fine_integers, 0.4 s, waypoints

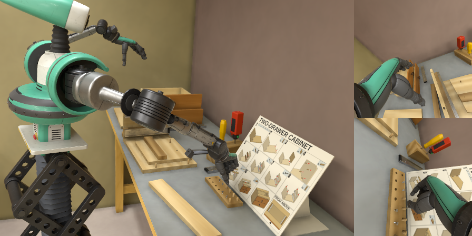R 523 -381 58, 28 -18 -94, 70 71 8, 6, tips 15 31 124, 16 62 125, 6 44 75, -10 41 66, -22 39 60. L 453 299 414, 25 -18 -95, -97 0 -26, 96, tips 15 12 123, 21 -106 124, 4 -106 125, -13 -107 122, -28 -104 102. Base. Camera -279 -1230 646, 52 80 -30, 84 -53 5
52261,-38067,5756,10850,25822,-818,621,1463,3144,12425,1550,6171,12521,604,4358,7459,-989,4065,6606,-2175,3946,5961,45323,29906,41353,-21262,21798,-4736,9600,1506,1200,12308,2108,-10566,12423,399,-10620,12530,-1252,-10689,12154,-2812,-10440,10220,0,0,0

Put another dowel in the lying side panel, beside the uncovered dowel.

52140,-37822,3158,10858,25885,-906,652,1458,3126,12427,1531,6231,12528,598,4343,7451,-989,4065,6615,-2159,3949,5969,45325,29910,41351,-21262,21797,-4738,9600,1506,1200,12308,2108,-10566,12423,399,-10619,12530,-1253,-10690,12154,-2812,-10439,10221,0,4,0
